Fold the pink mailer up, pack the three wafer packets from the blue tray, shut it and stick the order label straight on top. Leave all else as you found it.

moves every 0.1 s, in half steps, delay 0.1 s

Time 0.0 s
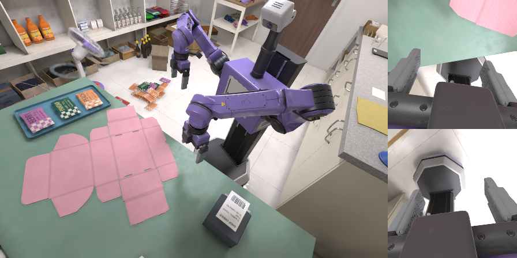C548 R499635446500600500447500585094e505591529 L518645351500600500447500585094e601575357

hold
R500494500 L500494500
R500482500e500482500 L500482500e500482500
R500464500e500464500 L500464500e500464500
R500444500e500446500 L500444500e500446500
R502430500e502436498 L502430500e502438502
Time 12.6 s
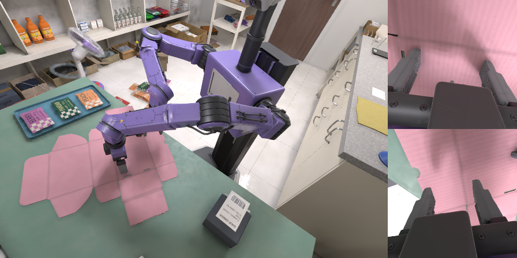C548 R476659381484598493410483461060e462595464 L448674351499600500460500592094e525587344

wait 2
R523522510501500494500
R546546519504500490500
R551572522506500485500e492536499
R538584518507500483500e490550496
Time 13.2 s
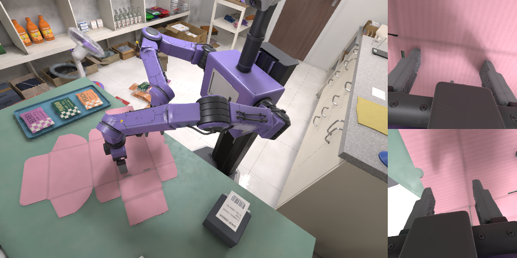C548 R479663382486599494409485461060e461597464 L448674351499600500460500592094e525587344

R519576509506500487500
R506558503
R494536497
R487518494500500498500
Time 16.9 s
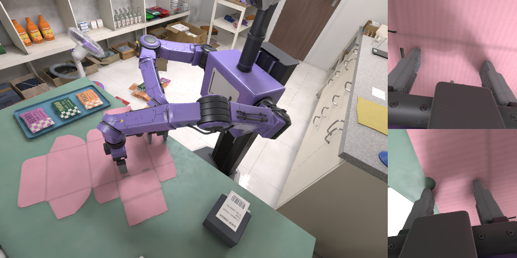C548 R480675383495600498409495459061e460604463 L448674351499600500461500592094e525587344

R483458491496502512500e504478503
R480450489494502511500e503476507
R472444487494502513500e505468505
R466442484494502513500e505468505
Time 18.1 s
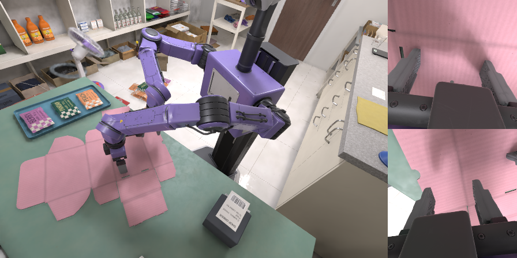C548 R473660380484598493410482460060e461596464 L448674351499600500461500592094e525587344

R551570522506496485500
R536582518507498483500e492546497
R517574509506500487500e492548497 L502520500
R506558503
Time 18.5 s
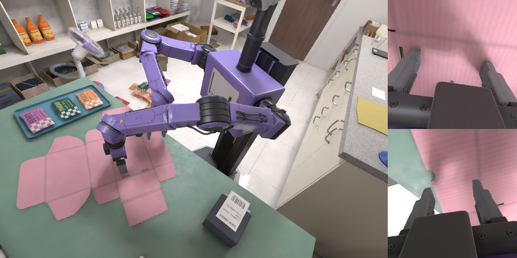C548 R480669383491599496410490459060e460601464 L448674351499600500461500592094e525587344

R494534497
R487518494
R479508491
R475506490
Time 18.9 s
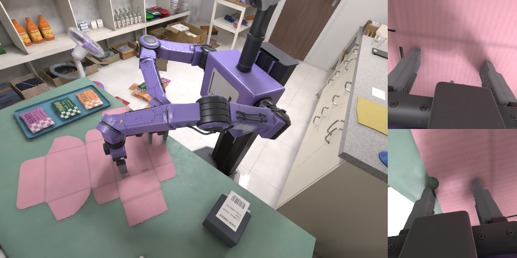C548 R480674383493600497409493459060e460604463 L448674351499600500461500592094e525587344

R477506490
hold
hold
hold
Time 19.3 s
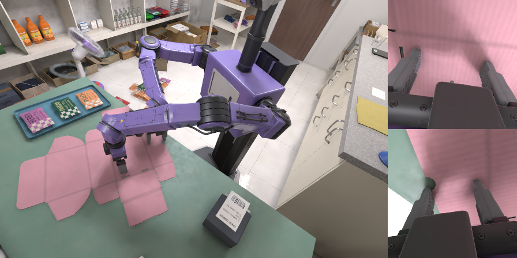C548 R479675382495600498409495458062e460604463 L448674351499600500461500592094e525587344

R483504493
R483502493
R483500493
R483498493
R485496494
R487494494
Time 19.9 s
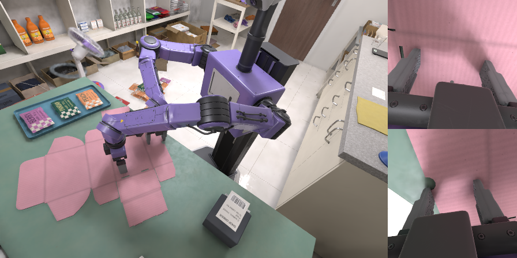C548 R479675382495600498410495458062e460604463 L448674351499600500461500592094e525587344

R487492494
R487490494
R487488492497502506500
R485486492
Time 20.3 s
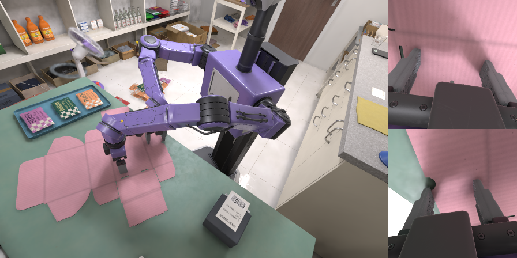C548 R478674382495600498410494458062e460604463 L448674351499600500461500592094e525587344

R485486492
R485486492497502506500
hold
hold
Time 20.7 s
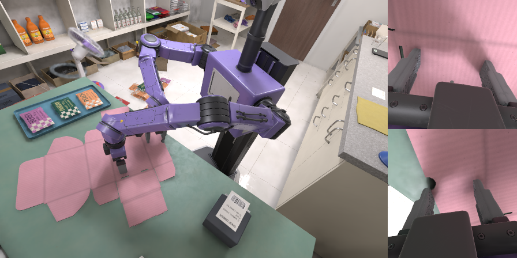C548 R478672382494600498410493458062e460602463 L448674351499600499461500592094e525587344

hold
R487498494
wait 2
R485492492497502506500
R483484491
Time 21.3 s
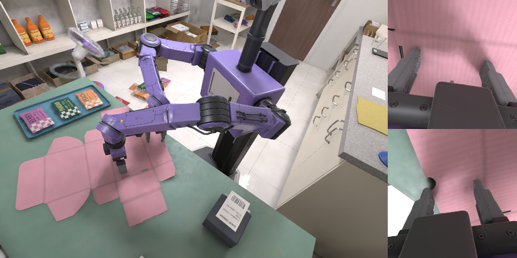C548 R478671382493600497410492458062e461602463 L448674351499600499461500592094e525587344

R482476489495500507500
R480472489495500507500e501490504
R478472488495502507500e502490502
R476472488494502509500e501490504
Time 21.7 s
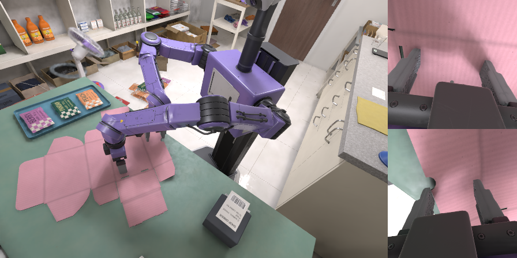C548 R478668382491600496410490457062e461600464 L448674351499600499460500592094e525587344

R474474488
R498504498500500498500 L494504497500500500500
hold
hold
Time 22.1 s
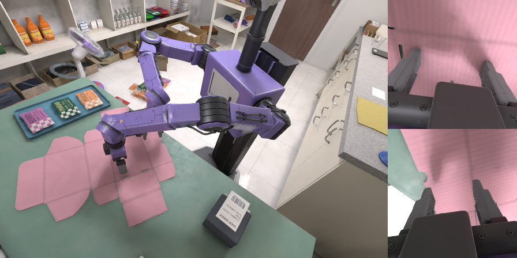C548 R475665381489599495410488458060e461599464 L448674351500600500461500592094e525587344

hold
hold
hold
R479474491497500508500 L502510500500500500500
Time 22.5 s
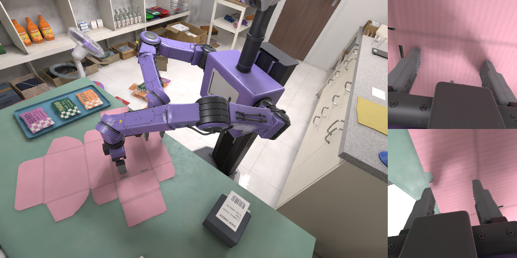C548 R477667381491600496410490457060e461600464 L447674351499600500461500592094e525587344

R464452484494502515500 L504516501
R462450484494502515500 L504518501
R476468488 L504518501500500498500
hold
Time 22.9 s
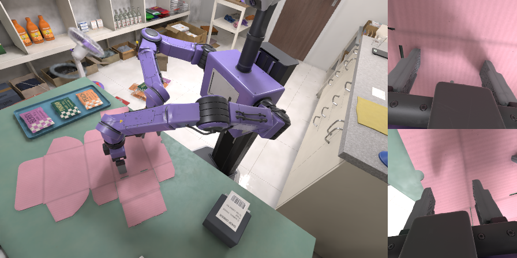C548 R472660379485599493411483458060e462596464 L447674351499600499461500592094e525587344

hold
hold
hold
R523520510503500496500e498510502
R545540521503500492500e495518503 L504520501
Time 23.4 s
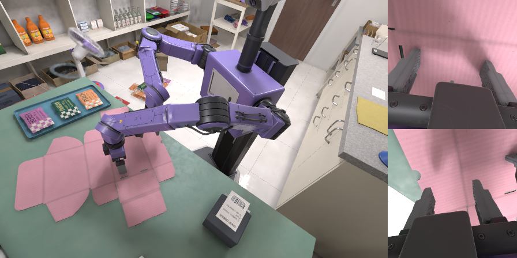C548 R472660379484598493411483458060e462595464 L447674351499600500461500592094e525587344

R551564524e494530501 L502520500
R540576518503500492500e492540499
R521572509
R506558501 L500522500
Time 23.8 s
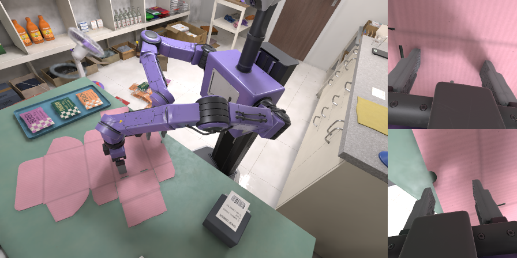C548 R479668382487599494410486458060e461599464 L447674351499600500461500592094e525587344

R494536497
R489520494
R483508491
R479504491
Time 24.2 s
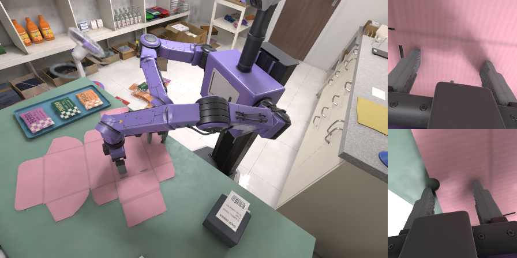C548 R479674382489599495410488458060e460603463 L447674351499600500461500592094e524588344

R481502491
R487500494
R489494494
R489488494
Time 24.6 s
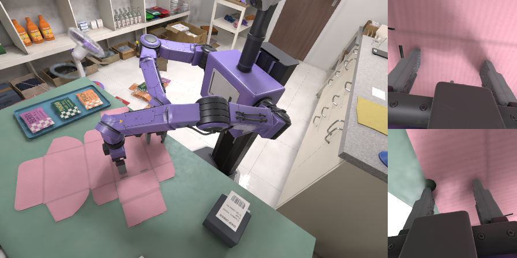C548 R478674382489599495410488458061e460603463 L447674351499600500461500592094e524588344

R487484494497502504500
R487480494
R485476494497502506500
R483470491e502488502
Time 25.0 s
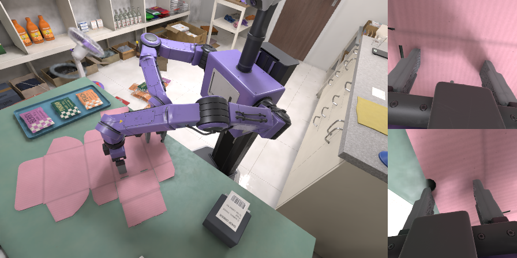C548 R478671382489599495410487458061e461601463 L447674351499600500461500592094e524588344

R479468491
R477466490
R474464488497500506500
R472464487
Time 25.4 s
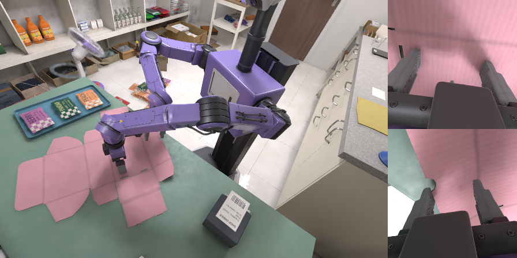C548 R477667381488599495410487458061e461600464 L447674351499600500460500592094e524588344

R468464485497502508500
R466468484497502506500
R470476485
hold
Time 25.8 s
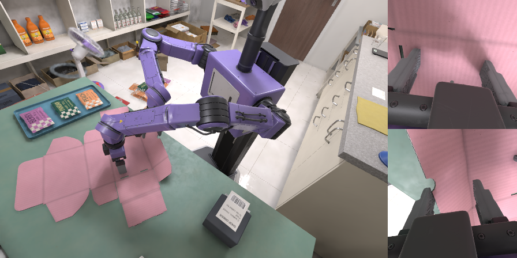C548 R473661379485599493411484458061e462596464 L447674351499600500460500592094e524588344

hold
R488500496
hold
hold
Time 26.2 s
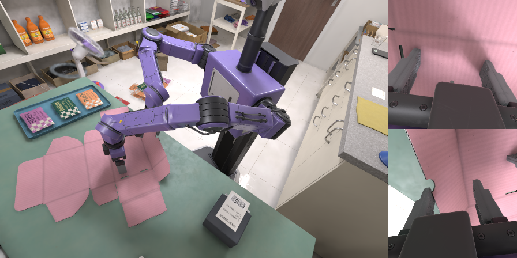C548 R472660379485599493411483458061e462596464 L447674351499600500460500592094e524588344

R503516533497500506500e495504532
R511530569496500510500e490510565
R509550599496500512500e487522591
R498562603496500512500
R489564579
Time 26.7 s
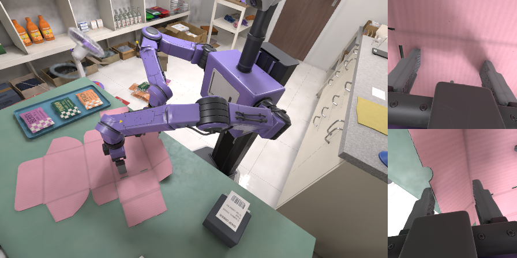C548 R474663386481598492411479459060e460597470 L447674351499600500460500592094e524588344

R486556548497500504500
R479532519
R472508500500500502500
R463470488499500504500
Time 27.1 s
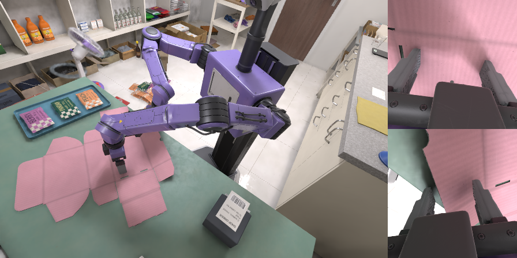C548 R472671396478597490412476459060e460601480 L447674351499600500460500592094e524588344

R453442478499500506500e504476501
R434428469500500500500e503480494
R411432460503500494500e503484482
R392450450504500490500e499498469
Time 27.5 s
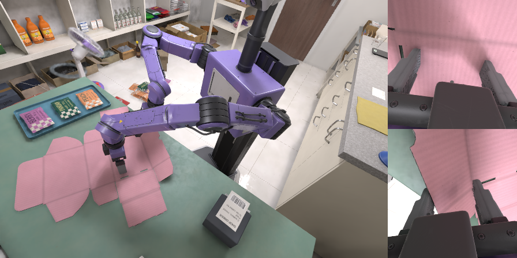C548 R467665394476597489413474459061e460599481 L447674351499600500460500592094e524588344

R381474447504500490500e497510455
R381504447e496524451
R386532451e496532451
R415538464e496530459
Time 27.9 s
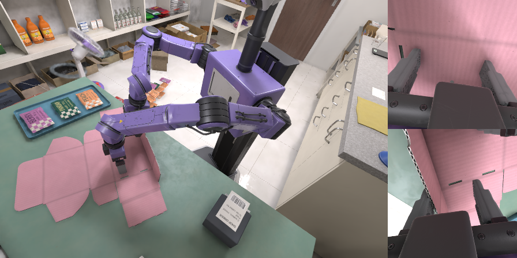C548 R449659386482598491412480458060e460600473 L447674351499600500460500592094e524588345

R447528477
hold
hold
hold
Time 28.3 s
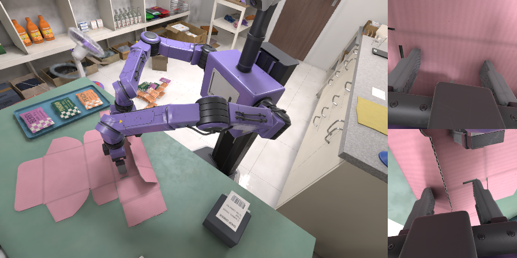C548 R442662383482598491411480458061e459603470 L447674351499600500460500592094e524588344

hold
R515488506 L500504500
R540474518 L501482496500502498500
R569472537e504472541 L500444486500508500500
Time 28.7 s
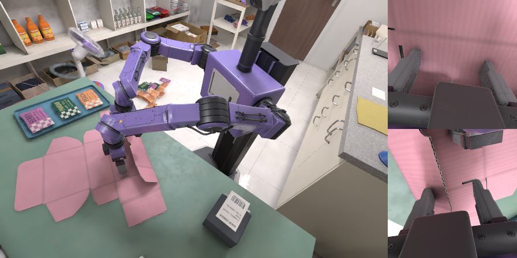C548 R442662383482598491412480458060e460601472 L447674351500600500460500592094e525587344

R587482552502502498500e504476553 L504408474497516504500
R590500571503500496500e503488567 L517394468497528506500
R573516587503500494500e504502576 L533406469495536505500
R539524599503500494500 L547430471495544503500
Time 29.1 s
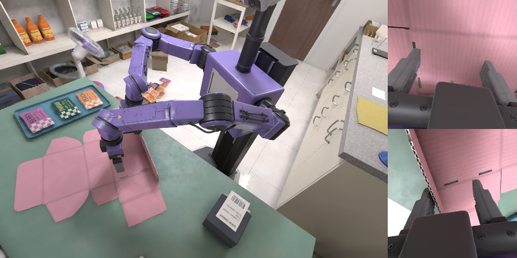C548 R452659389482598491411480458060e460599478 L448665348498600499466500594094e528582343

R506526602 L557446473495548503500
R491518580 L565454476495550503500
L569458477495550503500
L569460477493552503500e573458451
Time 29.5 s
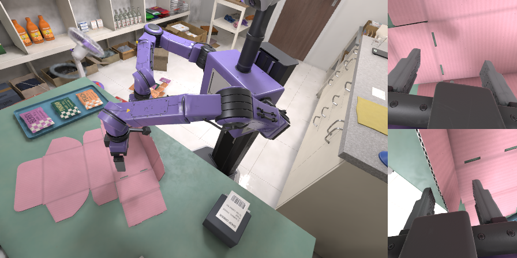C548 R455663405484598492411482458060e462600493 L457654343495600497493503600094e540570335

L569462475493552503500
L567462476493552503500
L566462478493550503500
L564466482493550503500
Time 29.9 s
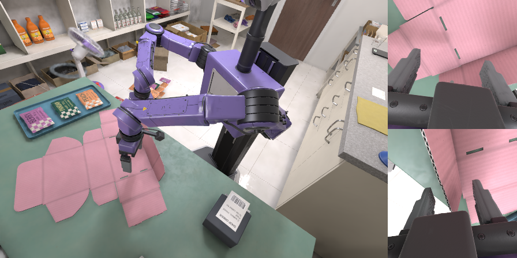C548 R455663406484598493411482458060e462600494 L467648340492600496520506598094e551565328

L561472483493550503500
R500502500 L555484486494552501500
L550494490494552501500e553506460
L546506493492552501500e544512463
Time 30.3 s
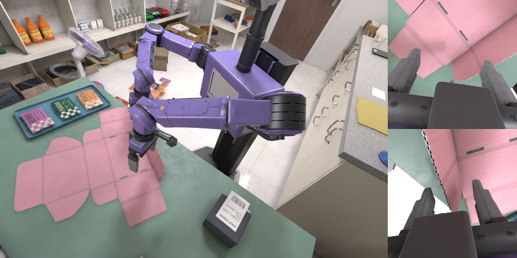C548 R455663406484598493411482458060e462601494 L476644337489599495545510589094e561563322

L541512496492550501500e538514466
L539516496490550500500e533516469
L539518498492550499500
L539518498492550499500
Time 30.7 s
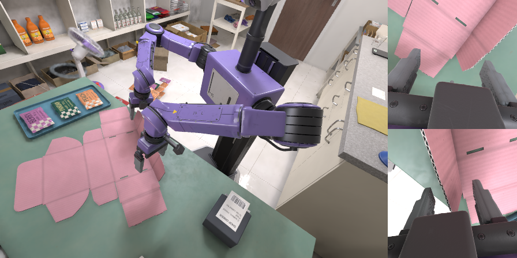C548 R455663406484598493411482458060e462601494 L482645336486599494567514573094e567565317

L536518500492550499500
L533524499492546501500
L529530498492542501500
L519546497494532499500
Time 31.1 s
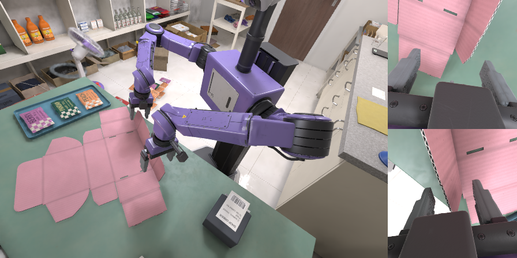C548 R455663406484598493411482458060e462601494 L487648336485599493582516555094e571567313

L509558495496522499500
L497572493e476530484
L491578494500506500500
L491562494
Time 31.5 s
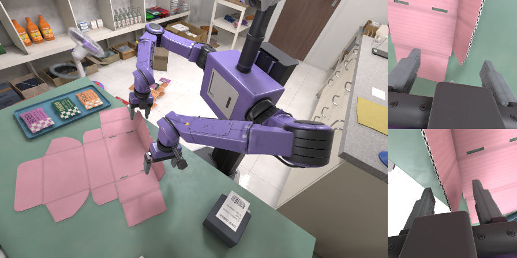C548 R455663406484598493411482458060e462601494 L489657336484598493589517542094e569572310

hold
hold
hold
hold
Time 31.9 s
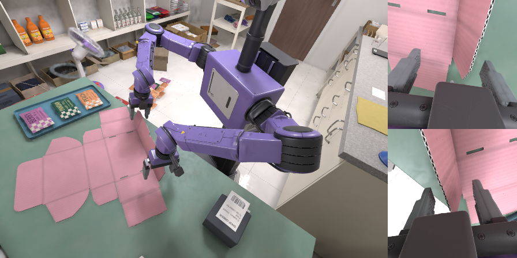C548 R455663406484598493411482458060e462600494 L488663335484599493589517542094e567574310

hold
hold
hold
R502498500
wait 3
R486498502500500500460 L488498502500498500460
R474496500500496500460 L477496502500500500460
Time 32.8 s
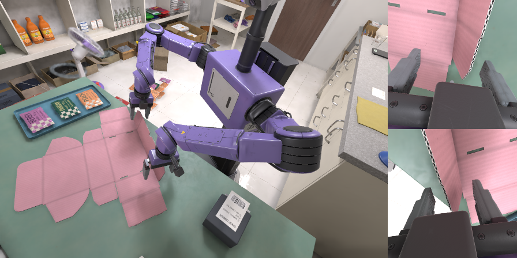C548 R456663406484598493411482458060e462600494 L488663335484598493589517542094e567574310

R472494500502482500460 L477494504496512499460
R480496499506468501476e498512500 L485494504494528497460
R492496497508456503500e498512500 L495494503492542497460
R501498496508450503500e498514500 L499496504492548497485
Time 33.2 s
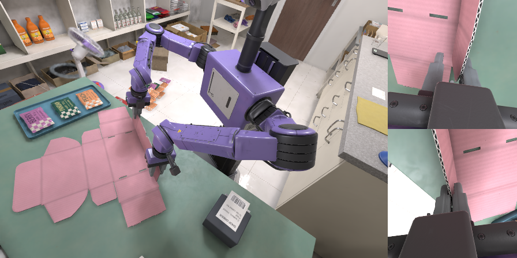C548 R452662406484598493415483450006e462601494 L485662335484599492592517535008e565574310

R503498494508446503500 L501496504492550497500
R503498494508446503500 L501498506493552495500
R505498493508446503500 L503496509493552495500
R507498491508446503500e497512495 L502498511493552495500
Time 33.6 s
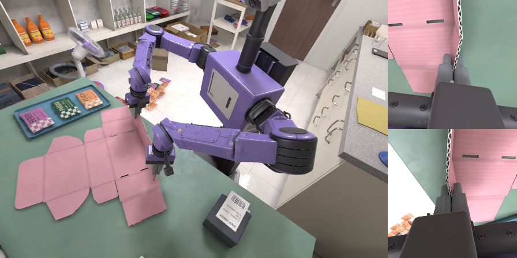C548 R452661405484598493432484428006e461602493 L485662336484598492598516509007e565576309

R508498489508444503500 L502496511492552497500
R510498489508444503500 L502498512492552497500
R510498489508446503500 L502498514492552497500e500516490
R512500490508446503500 L502498514493550495500
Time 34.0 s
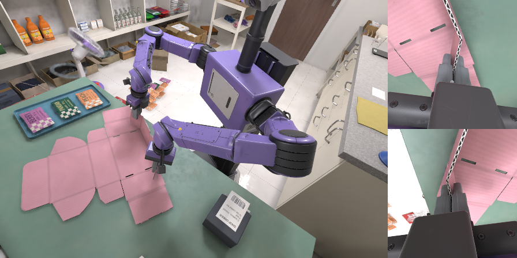C548 R453661404484598493452486413006e461603492 L486661337485598492598514485006e565577309

R514500488508446503500 L504498515493550495500
R514500488508446503500e496514487 L503498517493550495500
R516500486508446503500 L503498519492552497500
R516500486508446503500 L503498519492552497500
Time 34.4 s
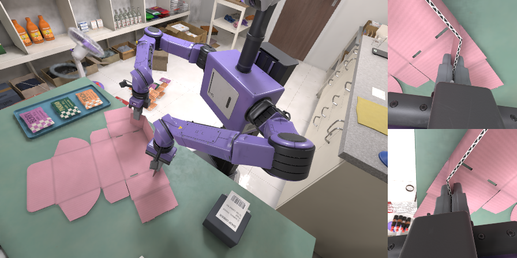C548 R455660402484598493482490402006e460605490 L486661340485599492589510456006e564579308

R518500487508446503500 L505498521492552497500
R518500487508446501500 L505498521492550497500e496512497
R520500487508446501500 L505498521492550497500e496512497
R520500487508446501500 L505498521492552497500e494512497
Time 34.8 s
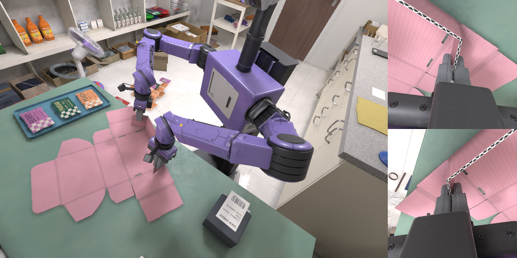C548 R457660400484598492510494401006e460606488 L487661343485599492574506434006e564580307

R520500487508446503500 L505500521492552497500e494510497
R520502487508446503500 L502500523492552497500e492510499
R518502487508446503500 L501500520492552497500e490510500
R517502484508446503500 L499498520492552497500e490510500
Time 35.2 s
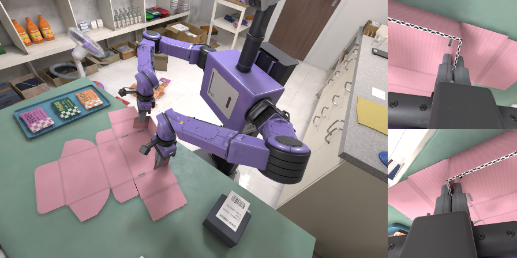C548 R460660398484598492537498407006e459607486 L487661346485599492554501416006e562581307

R515502484510446502500 L497498520492552497500e488510500
R515502484510448502500 L495500517492552497500e488510500
R514502486510448504500 L495500517492552497500e488512500
R514502486508448503500 L495500517492552497500
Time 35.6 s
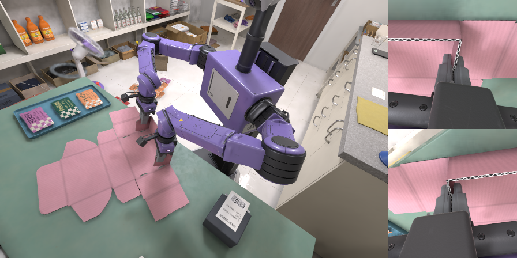C548 R462660396484598492559503419006e459608484 L487661349485599492533497406006e561582307

R514502486508446503500 L497500520492552497500
R514502488508448503500 L497500520492550497500
R509502491506462503500 L498500514494536497500
R507502495504478501500
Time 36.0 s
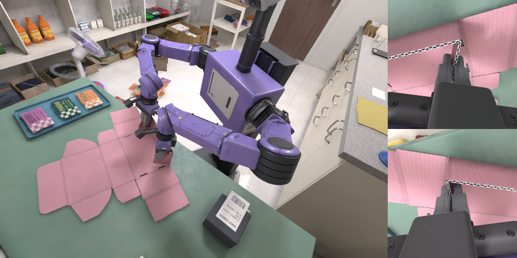C548 R465660394484598491578507438006e459609481 L486661352485599491506492401006e559584308

hold
hold
R500502500
hold
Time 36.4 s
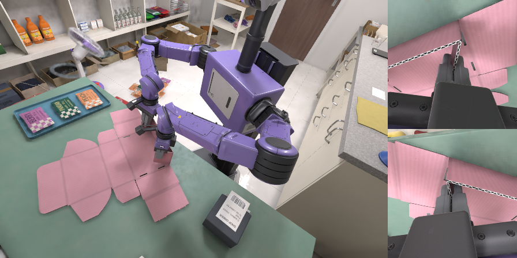C548 R466660393485598491584509446006e459610480 L486661353485599491498491400006e558584308

R500500502500502500540 L502496500502498502540
R499490506498516498540e501496506 L505486497504486503540
R498474512496530497540e500486510 L509472493506470503539
R501446518494544497518e503466517 L516448490508456503500e531472499
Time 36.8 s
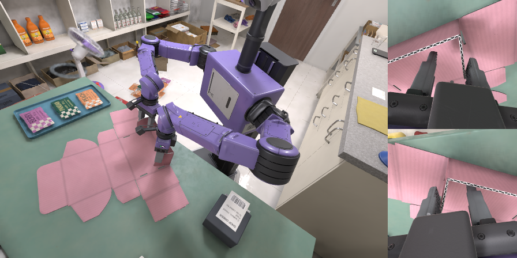C548 R465660394485598492582508444046e459610481 L487660353485598492501492400047e559584308

R502422523492550497500 L520424489508450503500e538458502
R495412521493550493500 L517412484510450502500e542462503
R477412517495546491500 L502412472510454500500
R439432504496540485500 L470432447513462494500
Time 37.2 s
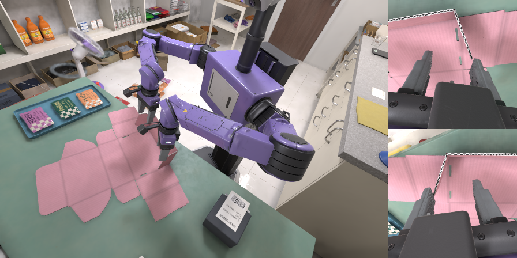C548 R465649397485598492566504425060e459604483 L489650351485599492526496403060e564579308

R404460493499532480500 L439460425516468488500
R377496484501524478500e496510475 L416496408516476486500
R366526479501516480500e492530462 L406526404516484486500
R366554477501512484500e491546456 L404554404512488490500
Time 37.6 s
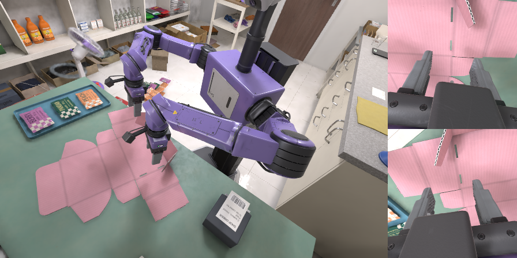C548 R452643396494600493552498415060e460600483 L481643340491600498542502409060e564578309

R372574478500508488500e492554450 L408572406511492492500
R374584478500506490500e494556438 L409584409509494493500
R380588479500504490500 L413586413507496495500
R411568484 L435566437
